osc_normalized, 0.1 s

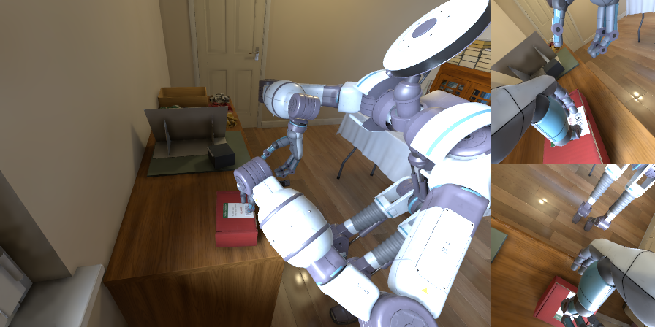R 530 -78 213, 73 1 -68, -68 6 -73, 70, tips 21 13 153, 30 103 154, 6 103 154. L 633 36 120, 1 -1 -100, -3 100 -1, 27, tips 22 -36 152, 29 -82 154, 6 -85 154. Base. Camera 752 654 726, -13 -82 -56, -99 13 4

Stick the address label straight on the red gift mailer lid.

[0.000, 0.000, 0.000, 0.000, 0.000, 0.000, -0.18, 0.000, 0.000, 0.000, 0.000, 0.000, 0.000, 0.000, 0.000, 0.000, 0.000, -0.011, -0.049, 0.000, 0.000, 0.000, 0.40, 0.000, 0.000, 0.000, 0.000, 0.000, 0.000, 0.000, 0.000, 0.000, 0.000, 0.000, 0.000]
